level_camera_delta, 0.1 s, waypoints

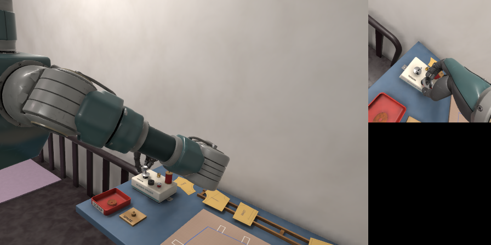R -107 460 867, 1 100 1, 54 -2 84, 29, tips 16 25 125, 24 69 125, 6 69 125, -10 41 61, -22 40 55. Base. Camera 1471, 3 29 96, 99 -11 0

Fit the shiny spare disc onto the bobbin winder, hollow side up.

R502504553501500500485t500505498i500499500m500499500r500499500l500500500 B500500500
